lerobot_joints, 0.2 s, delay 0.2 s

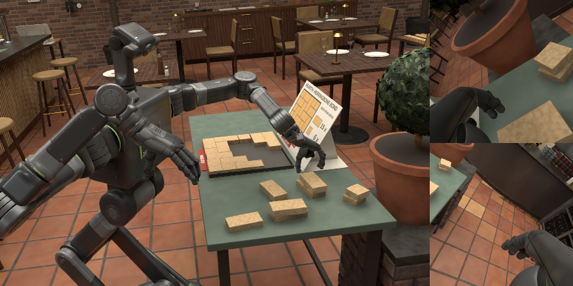R joints 108 81 -59 128 -78 91 -149, 332 -290 349, 0 0 -100, 94 35 0, 96, tips 15 -12 123, 21 106 124, 4 106 125, -13 107 122, -28 104 102. L joints 94 56 -102 104 50 -81 96, 530 331 89, 0 0 -100, -75 -66 0, 74, tips 15 -2 124, 23 -91 125, 6 -91 125, -10 -40 66, -21 -39 60. Torso joints 267. Base. Camera 784 -969 783, -40 82 -41, 91 41 -7
{"right_j1.pos": 108.0, "right_j2.pos": 80.8, "right_j3.pos": -58.8, "right_j4.pos": 128.2, "right_j5.pos": -77.7, "right_j6.pos": 91.3, "right_j7.pos": -148.7, "right_grip.pos": 100, "right_thumb_x.pos": 14.9, "right_thumb_y.pos": -12.0, "right_thumb_z.pos": 123.1, "right_index_x.pos": 21.1, "right_index_y.pos": 105.7, "right_index_z.pos": 124.2, "right_middle_x.pos": 3.9, "right_middle_y.pos": 106.3, "right_middle_z.pos": 125.3, "right_ring_x.pos": -12.5, "right_ring_y.pos": 106.7, "right_ring_z.pos": 121.6, "right_little_x.pos": -28.2, "right_little_y.pos": 104.4, "right_little_z.pos": 102.2, "left_j1.pos": 94.2, "left_j2.pos": 55.6, "left_j3.pos": -101.9, "left_j4.pos": 103.8, "left_j5.pos": 50.1, "left_j6.pos": -80.9, "left_j7.pos": 96.4, "left_grip.pos": 77, "left_thumb_x.pos": 14.8, "left_thumb_y.pos": -2.5, "left_thumb_z.pos": 124.4, "left_index_x.pos": 23.3, "left_index_y.pos": -91.4, "left_index_z.pos": 125.2, "left_middle_x.pos": 6.3, "left_middle_y.pos": -91.3, "left_middle_z.pos": 125.1, "left_ring_x.pos": -10.1, "left_ring_y.pos": -40.5, "left_ring_z.pos": 66.3, "left_little_x.pos": -21.4, "left_little_y.pos": -38.9, "left_little_z.pos": 59.6, "t1.pos": 267.4, "forward.pos": 0.0, "left.pos": 0.0, "turn_left.pos": 0.0}

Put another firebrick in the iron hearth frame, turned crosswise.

{"right_j1.pos": 107.9, "right_j2.pos": 80.9, "right_j3.pos": -58.8, "right_j4.pos": 128.2, "right_j5.pos": -77.7, "right_j6.pos": 91.2, "right_j7.pos": -148.7, "right_grip.pos": 100, "right_thumb_x.pos": 14.9, "right_thumb_y.pos": -12.0, "right_thumb_z.pos": 123.1, "right_index_x.pos": 21.1, "right_index_y.pos": 105.6, "right_index_z.pos": 124.3, "right_middle_x.pos": 3.9, "right_middle_y.pos": 106.3, "right_middle_z.pos": 125.3, "right_ring_x.pos": -12.6, "right_ring_y.pos": 106.7, "right_ring_z.pos": 121.6, "right_little_x.pos": -28.2, "right_little_y.pos": 104.3, "right_little_z.pos": 102.2, "left_j1.pos": 92.1, "left_j2.pos": 52.3, "left_j3.pos": -102.1, "left_j4.pos": 99.9, "left_j5.pos": 48.7, "left_j6.pos": -76.7, "left_j7.pos": 94.0, "left_grip.pos": 77, "left_thumb_x.pos": 14.8, "left_thumb_y.pos": -2.7, "left_thumb_z.pos": 124.3, "left_index_x.pos": 23.3, "left_index_y.pos": -91.6, "left_index_z.pos": 125.2, "left_middle_x.pos": 6.3, "left_middle_y.pos": -91.2, "left_middle_z.pos": 125.1, "left_ring_x.pos": -10.1, "left_ring_y.pos": -40.5, "left_ring_z.pos": 66.3, "left_little_x.pos": -21.1, "left_little_y.pos": -38.9, "left_little_z.pos": 59.7, "t1.pos": 267.6, "forward.pos": 0.1, "left.pos": 0.0, "turn_left.pos": 0.0}
